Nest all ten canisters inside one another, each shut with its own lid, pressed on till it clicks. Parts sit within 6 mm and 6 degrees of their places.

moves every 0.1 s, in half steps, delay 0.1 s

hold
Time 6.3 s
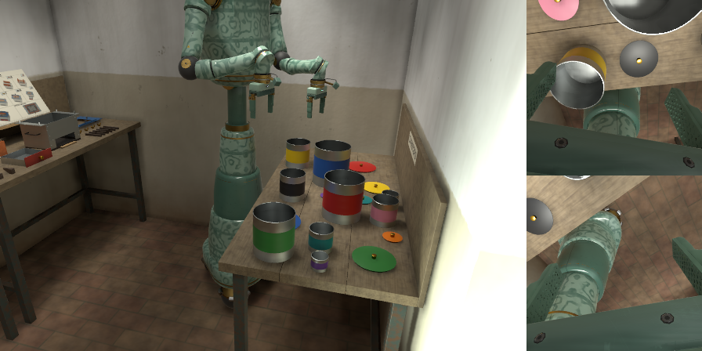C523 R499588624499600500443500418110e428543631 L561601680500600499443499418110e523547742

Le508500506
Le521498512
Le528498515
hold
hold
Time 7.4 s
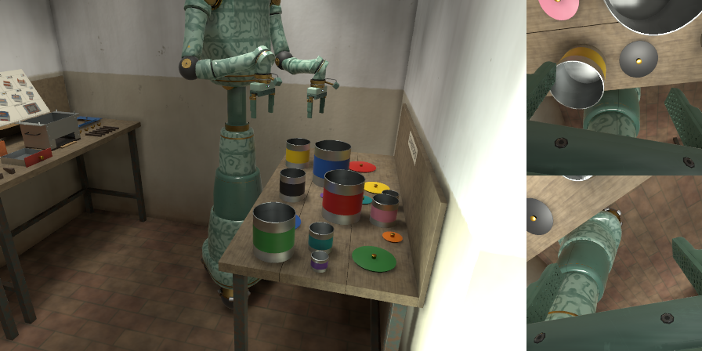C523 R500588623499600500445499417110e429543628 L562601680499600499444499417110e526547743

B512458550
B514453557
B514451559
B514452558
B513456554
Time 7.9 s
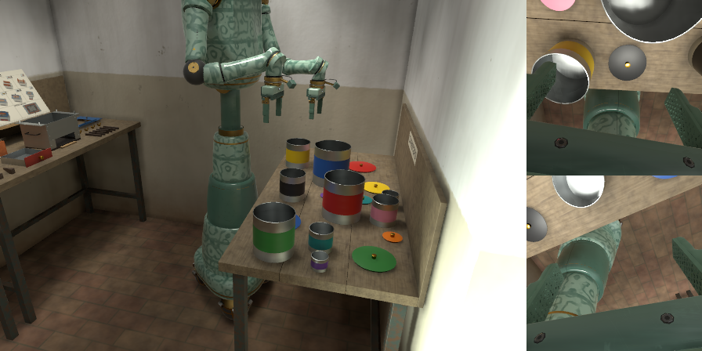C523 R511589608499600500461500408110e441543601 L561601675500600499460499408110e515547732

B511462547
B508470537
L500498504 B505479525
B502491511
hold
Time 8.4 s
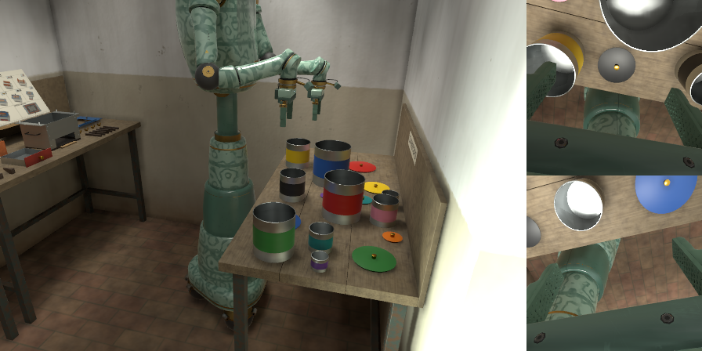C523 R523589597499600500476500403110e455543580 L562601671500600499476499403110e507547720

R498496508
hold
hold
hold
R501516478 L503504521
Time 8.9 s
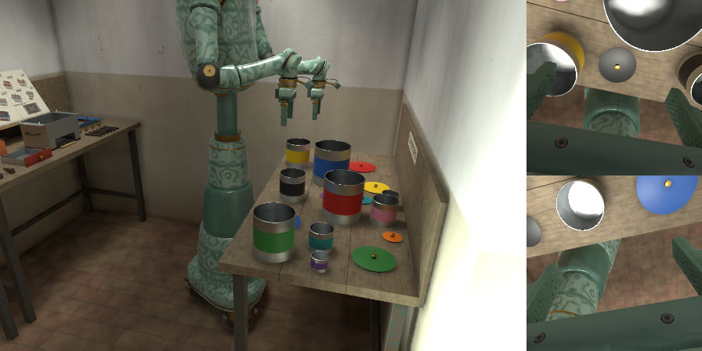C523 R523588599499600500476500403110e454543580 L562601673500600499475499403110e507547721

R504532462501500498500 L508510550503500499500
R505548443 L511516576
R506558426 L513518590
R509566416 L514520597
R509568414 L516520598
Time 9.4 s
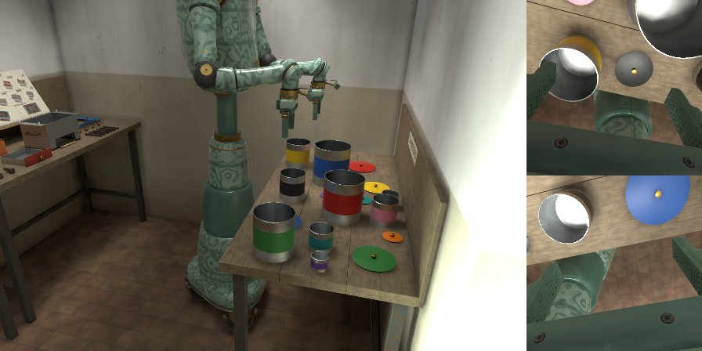C523 R524598587499600501476501403110e453542578 L564604686500600500475500403110e505549730

R509566416 L515520600
R509562420 L517520601
R506550435 L515522600
R505536452 L515520600
R501520474 L515520600
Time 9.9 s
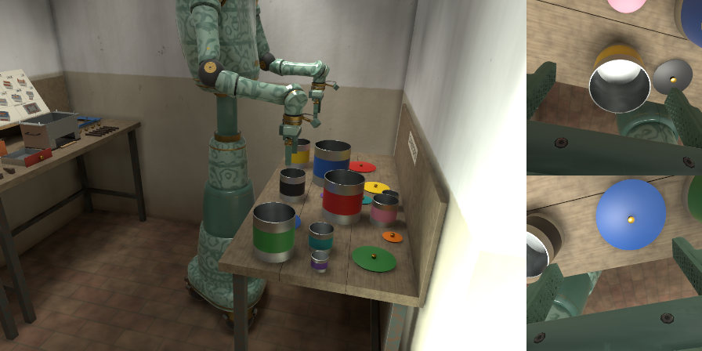C523 R526615566499600501476501403110e458540575 L568610713500600500475500403110e504548747

L515520600
L514520597
R500498500498500499500 L514518593
L511514576500500500500
L508510554
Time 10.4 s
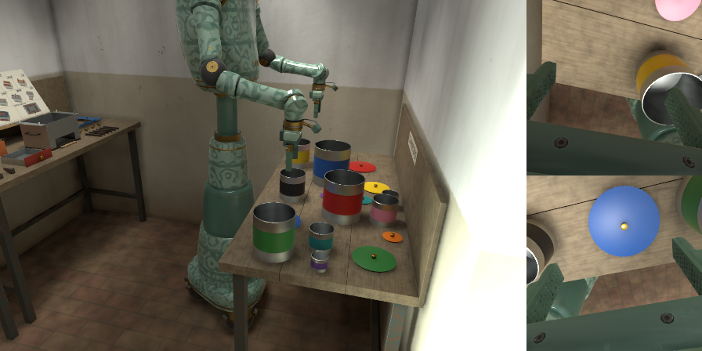C523 R527617563500600500476500403110e459540575 L573616741500600500475500403110e505544762

L504506529
hold
hold
hold
hold
hold
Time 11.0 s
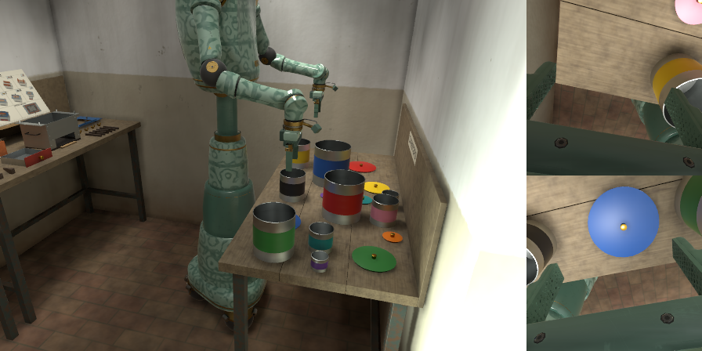C523 R527617562500600500476500403110e459540575 L573617746500600500475500403110e505543763

hold
Re498508499 Le499506506
L498498499
Re495514496 Le499514506
R500496500e495514496 Le499516506
Re494518495 Le497518505
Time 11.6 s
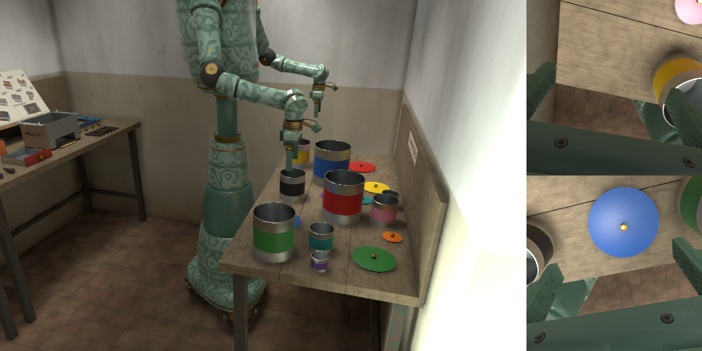C523 R527618563500600500476500403110e458543575 L573617746500600500475500403110e505546764

Re496516494 Le499518506
Re494518493 Le499520506
Re494520493 L500498500e499522506
Re495520491 Le499524506
Re495522491 Le499526506
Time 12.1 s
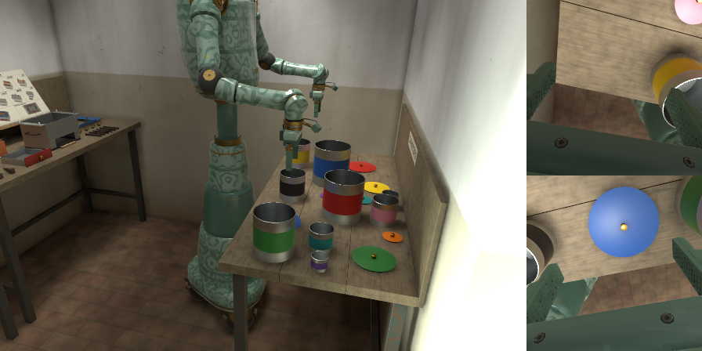C523 R527617563500600500476500403110e457547573 L573617746500600500475500403110e505550766

Re495524491 Le499528506
Re495526491 Le501530507
Re496528489 Le501530507
Re496528489 Le503532508
Re497528488 Le503532508
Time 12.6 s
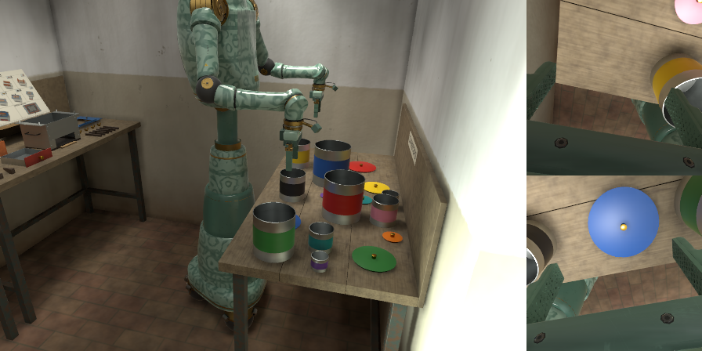C523 R527617563500600500476500403110e455553571 L573617746500600500475500403110e504558768

Re497530488 Le505534509
Re498530486 L500498500e506536507
R499498502e498530486 Le507536508
Re499530484 Le509534509
Re501530485 Le508534511
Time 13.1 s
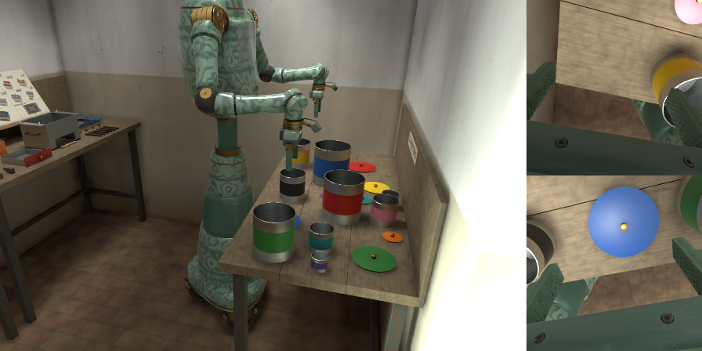C523 R527617563500600500476500403110e454561567 L573617746500600500475500403110e505567770

Re501528483 Le510532511
Re502526481 L500500500e512532512
Re502526481 Le514530513
Re502524481 Le515528516
Re502524481 Le515526516
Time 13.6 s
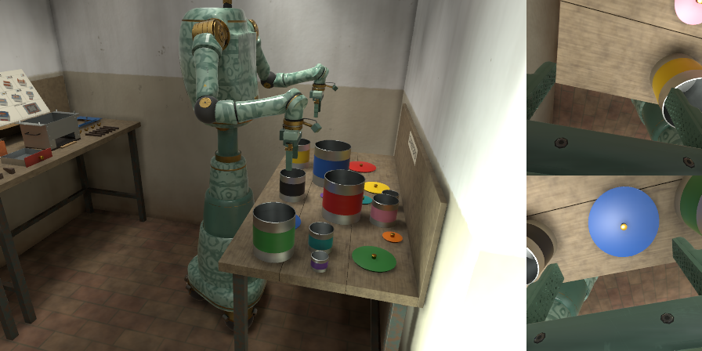C523 R527617563500600500476500403110e455569563 L573617746500600500475500403110e508575773

Re505522480 L500498500e517522519
Re503520479 Le518520522
Re504518478 Le519516525
Re504516478 L500500500e519514526
Re506516478 Le519510526
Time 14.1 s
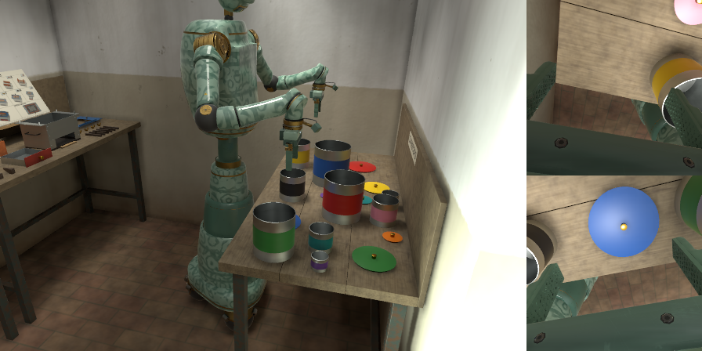C523 R527617562500600500476500403110e456574557 L573617746500600500475500403110e512581779

Re506514478 Le519508526
R499500502e506512478 Le519508526
Re506512478 L500500500e518508524
Re505510480 Le518506524
Re505510480 Le517504521
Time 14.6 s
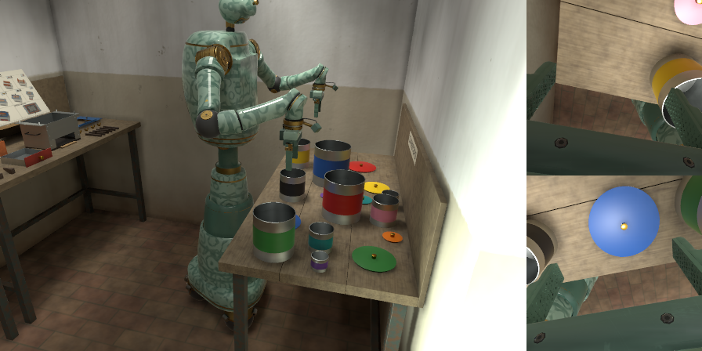C523 R527617563500600500476500403110e457578551 L573617746500600501475500403110e517584785

R497500501e505510480 Le517504521
Re505510480 Le517506521
Re507510481 Le517506519
Re508510482 Le516504518
Re508510484 Le515504516
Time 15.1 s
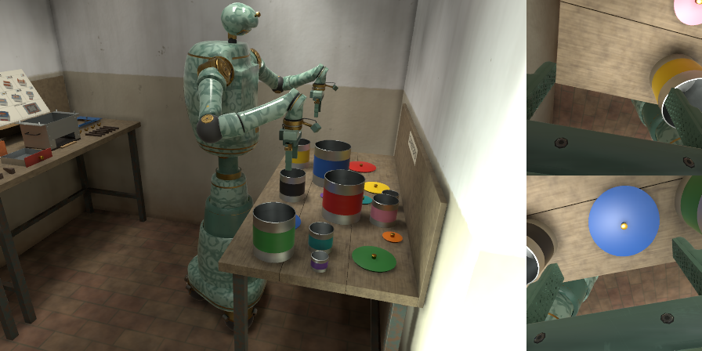C523 R527617563500600500476500403110e458581546 L573617746500600501475500403110e522585791

Re507510486 L500500500498500499500e513506515
Re507510486 L498500499e514506513
Re507510486 L498500499e515506511
Re506510487 Le515506509
Re508512488 Le514506509
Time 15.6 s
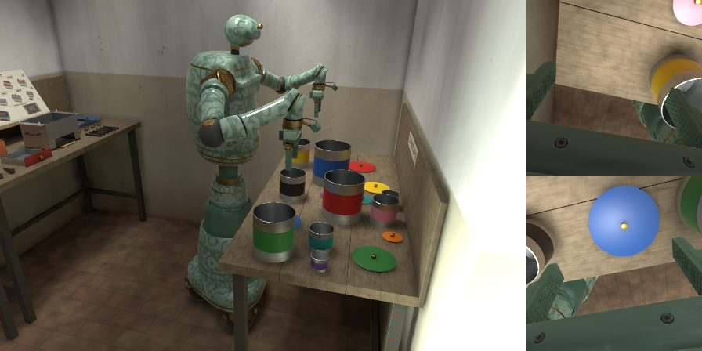C523 R527617563500600500476500403110e460583542 L573617746500600500475500403110e526586795

Re507510490 Le512506508
R499502502e506510492 L500500500e511506505
Re505508494 Le509506504
Re504508495 Le507506503
R498500499e504508495 Le507506503
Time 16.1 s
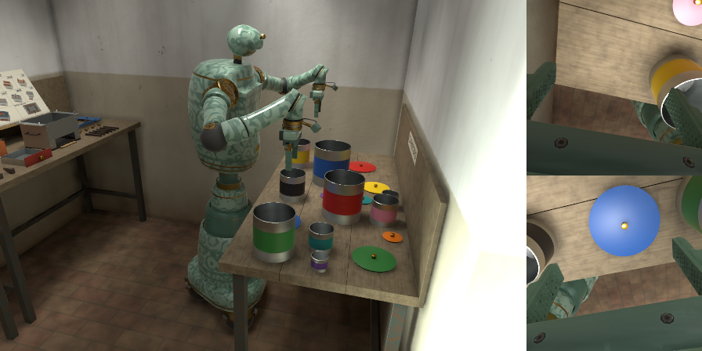C523 R527617563500600500476500403110e462586540 L573617746500600500475500403110e529588796

Re504508495 Le507506503
hold
Re504506497 Le504504502
Re504506497 Le504506500
L498504499
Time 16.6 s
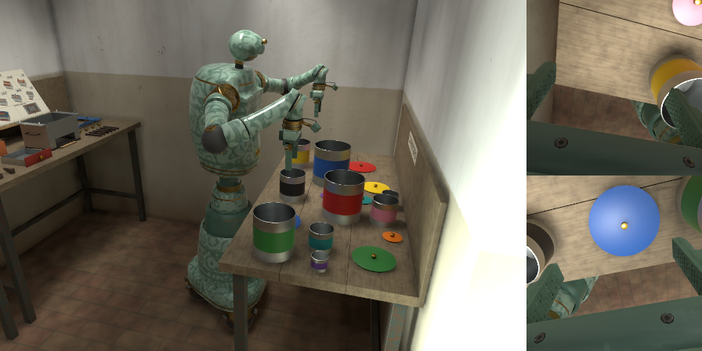C523 R527617563500600500476500403110e463587539 L573617746500600500475500403110e530589797

Re503504499 Le502502501
R500502500
hold
R500500500e501500498 Le502502501
hold
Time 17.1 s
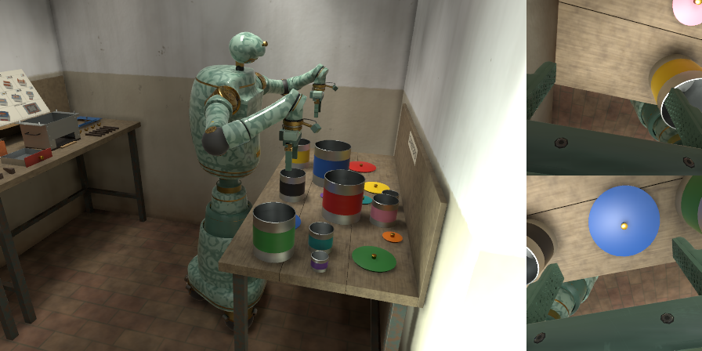C523 R527617563500600500476500403110e464588538 L573617746500600500475500403110e531590797

hold
L500498500
hold
R501502503500498500460
R510506520500496500460
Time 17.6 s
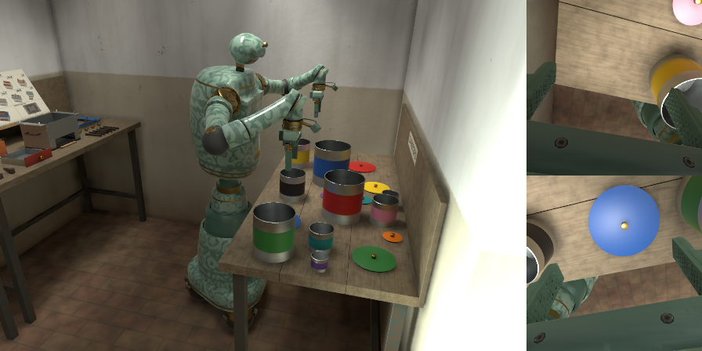C523 R527617563500600500476500403110e464588538 L573617746500600500475500403110e531590797

R521514541500494500460e535508505
R536520561500490500462e554508508
R548526576500486500500e572506512
R557528582500484500500e582508518
R559528581501486498500
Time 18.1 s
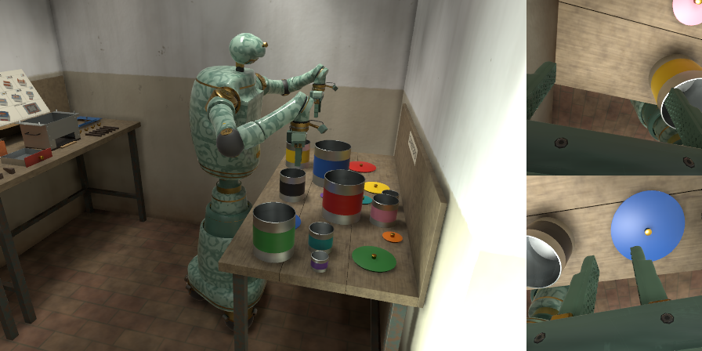C523 R537623579499600500486499401033e480590541 L573617746500600500475500403110e531590797

R563528578503486499500
R567530573503484499500
R573530570501484498500
R577528567501486498500
R579530563501486498500
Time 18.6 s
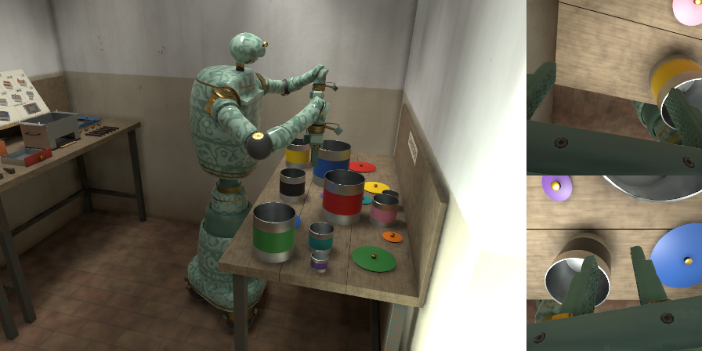C523 R553630596499600500499500400033e498596550 L573617746500600500475500403110e531590797

R579532557501486498500
R578542550501486498500
R576554545501486498500
R573566538501488498500
R569572532501490498500
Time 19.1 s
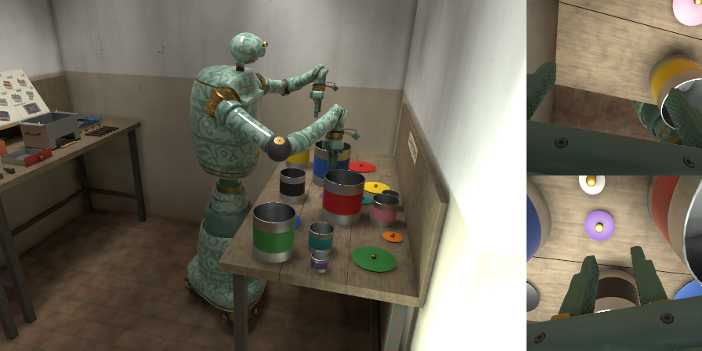C523 R574642610499600500511501401033e515605569 L573617746500600500475500403110e531590797

R559578525499490497500
R551582519499492497500
R536572512501494498500
R523554507501496498500
R510530502
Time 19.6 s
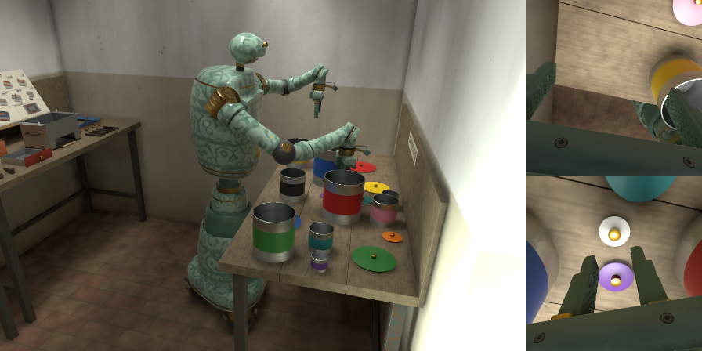C523 R587661616499600500519501402033e521615588 L574617746500600500475500403110e531590797

hold
hold
R499500497
R501502498
R501516498
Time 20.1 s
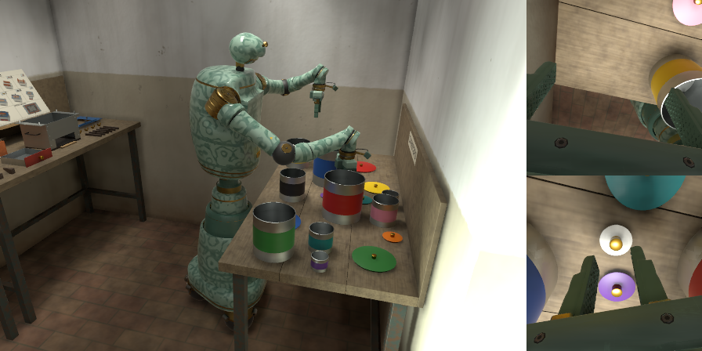C523 R588663616500600500519501402033e521616589 L573617746500600500475500403110e531590797

R502532496498500499500
R501542498
R500540500
R500532500
R498522499
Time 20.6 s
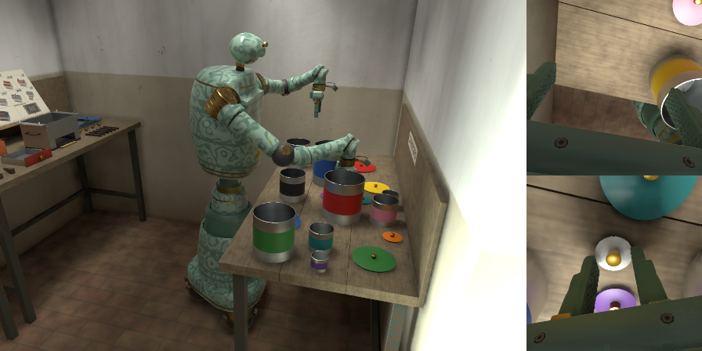C523 R589672616500600500519500402033e521618591 L573617746500600500475500403110e531590797

R498510499
hold
hold
R500498500500500500467
hold
hold
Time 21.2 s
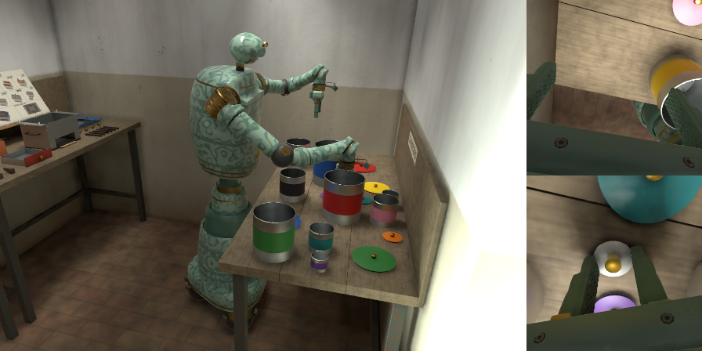C523 R589674616500600500519500402028e520619592 L573617746500600500475500403110e531590797

R498500499
hold
hold
R497474501500498500500
R496446503500496500500
R495418506502494501500
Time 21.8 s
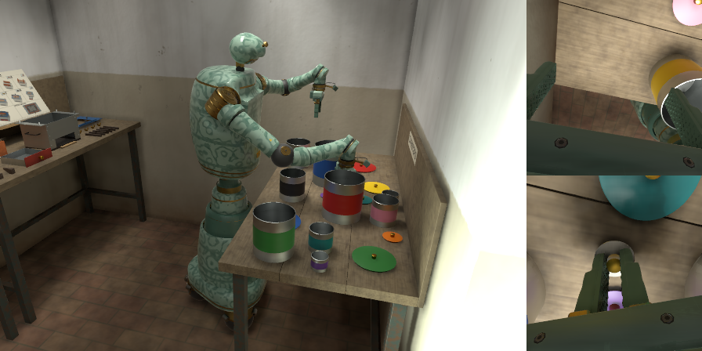C523 R588670616500600500520500402013e520619591 L574617746500600500475500403110e531590797

R494402508502490501500
R493392510500488500500
R491390509499488502500
R490392511499486502500
R493396510500486500500e523422473
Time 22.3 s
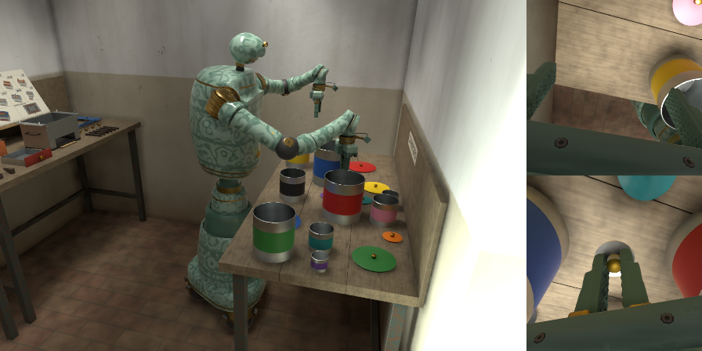C523 R587642618500600500531500405013e525606585 L573617746500600500475500403110e531590797

R494414508502490501500
R493436506501494503500
R496464505
R499486502500498500500
hold
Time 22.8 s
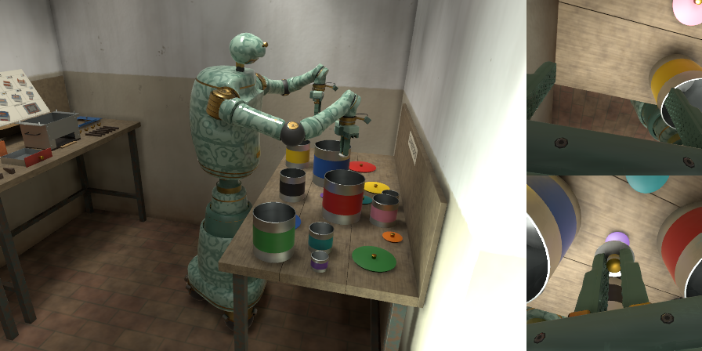C523 R586628620500600500536500407013e528594582 L573617746500600500475500403110e531590797

hold
hold
B501493497
B502482492
B503468487
B503456482
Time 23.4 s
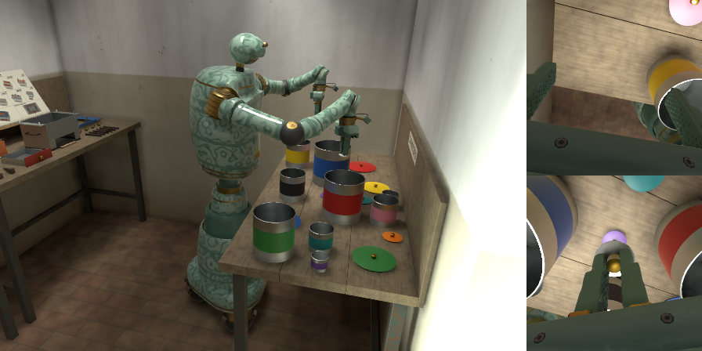C523 R584628614500600500535500406013e525594573 L574617740500600500474500404110e532590789

B504447478
B504441475
B505437473
B505437473
L498498499 B504441475
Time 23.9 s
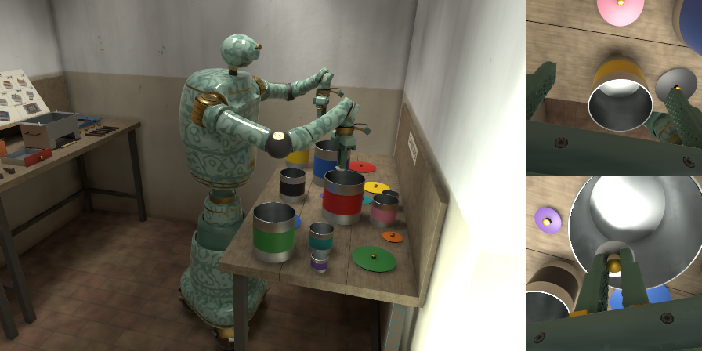C523 R574628577500600500527500404013e513594545 L573617704500600500466500406110e536590759

B504447478
R497498505 B503456481
B503467486
B502480491
hold
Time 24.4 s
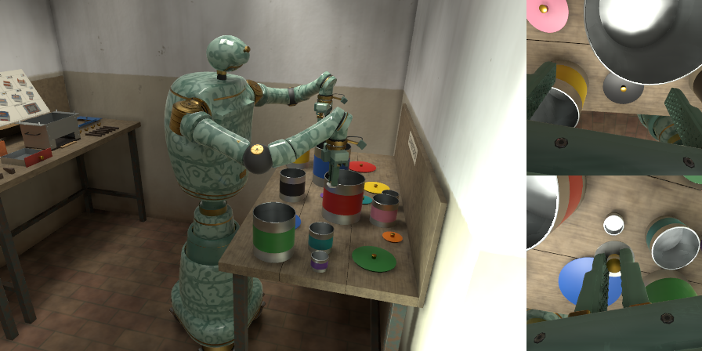C523 R560628541500600501519501402013e496595513 L570617667500600500459500409110e537590725

hold
hold
hold
hold
R497522501500496500500
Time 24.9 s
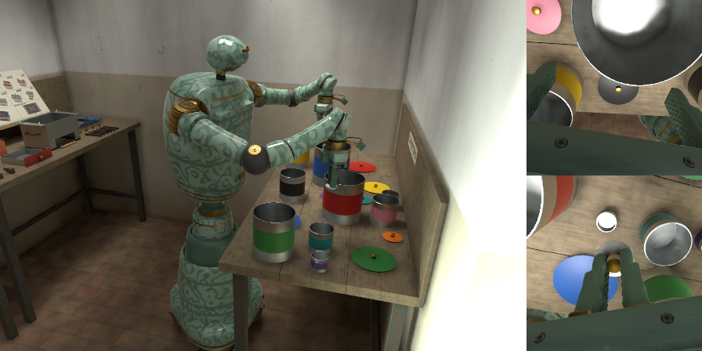C523 R560628541500600500519500402013e496594513 L570617667500600500459500409110e537590725

R497548507500492500500
R495574511500488500500
R493590510500486500500
R490600511500486500500e478578527
R491594509499486497500
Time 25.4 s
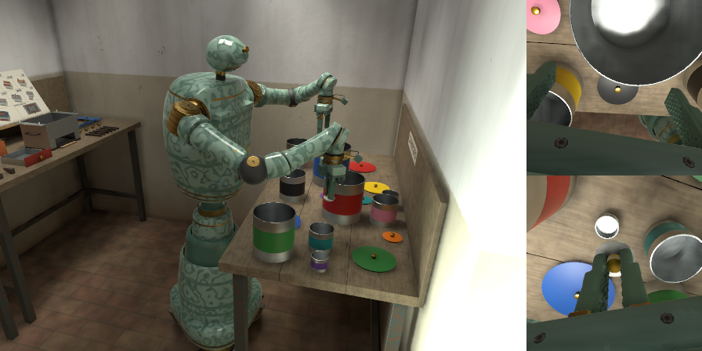C523 R559642542499600500527501404013e494605516 L570617667500600500459500409110e537590725

R494578508499488497500
R495556506500492500500
R496528503500496500500
R499508502
hold
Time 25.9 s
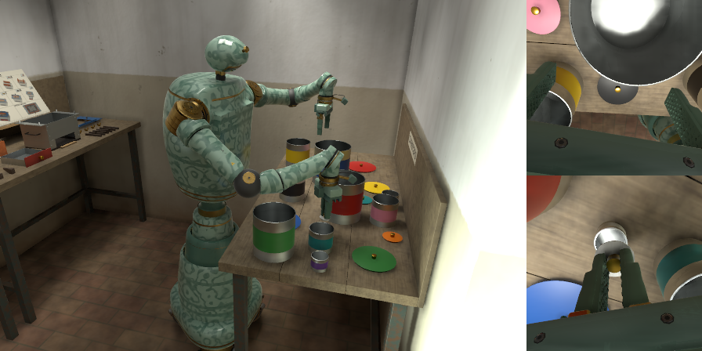C523 R557660544500600500536500407013e490617521 L570617667500600500459500409110e537590725

hold
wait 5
R500510504
R498524508497500501500
R499528506
R501524503
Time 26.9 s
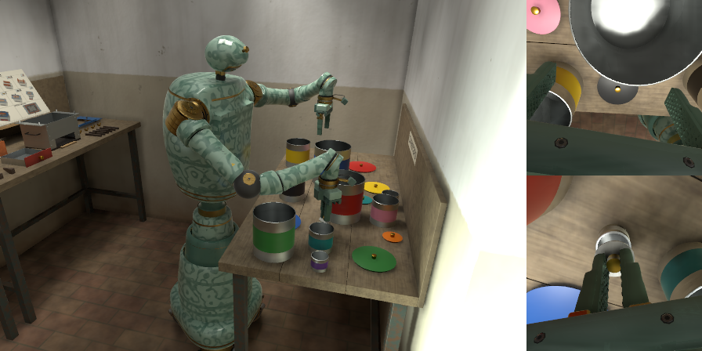C523 R557664545499600499536499407013e490618522 L570617667500600500459500409110e537590725

R500520500
R498518499
R498516499
R499516502
R499520502
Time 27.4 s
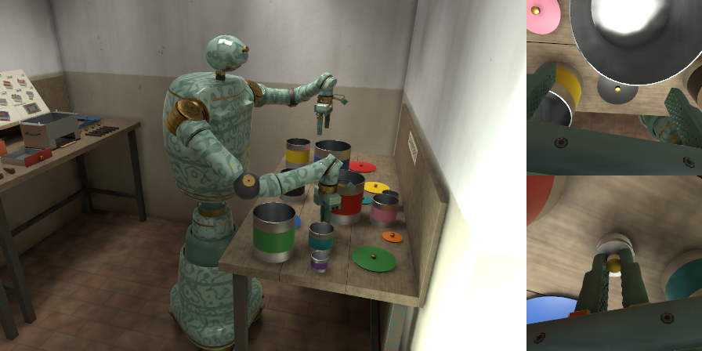C523 R558668545500600499536499407013e489620524 L570617667500600500459500409110e537590725

R497524501
R497526501
hold
hold
R499488497
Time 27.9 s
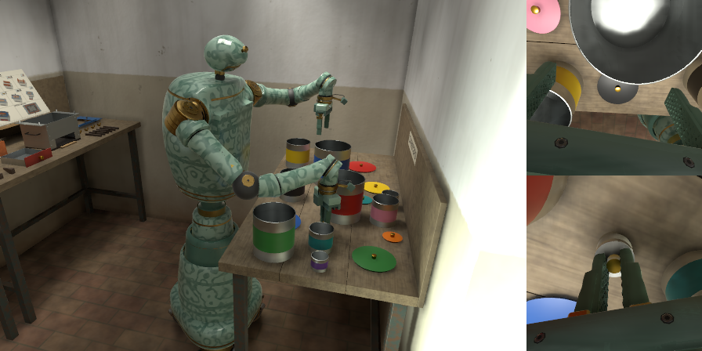C523 R558669545500600499536499407013e489621524 L569617667500600500459500409110e537590725

R497450492500498500500
R497412483
R491402476
R489408466e506452463
R488422455499498502500e498458462
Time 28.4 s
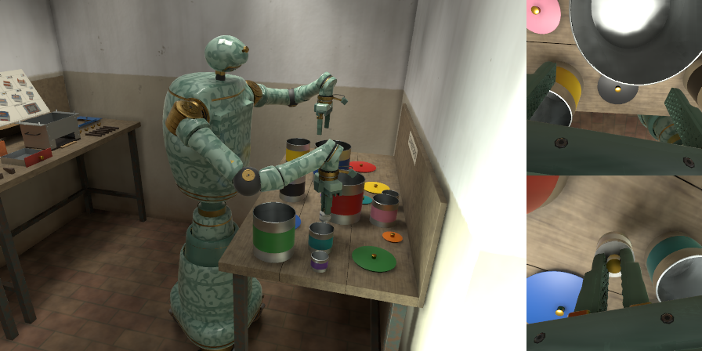C523 R557652541501600499537499407013e490614518 L570617667500600500459500409110e537590725

R485450433499496502500
R481474414500496500500
R477490403500496500500
R476496400500494500500
R477500399500494500500e466504473
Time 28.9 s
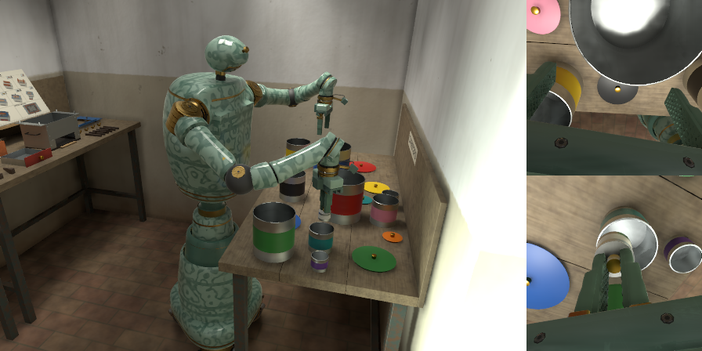C523 R552643521500600499540499408013e485608507 L570617667500600500459500409110e537590725

R477502399500496500500e470506479
R477514403500496500500e472510485
R479526413498496499500
R485536438
R490534460
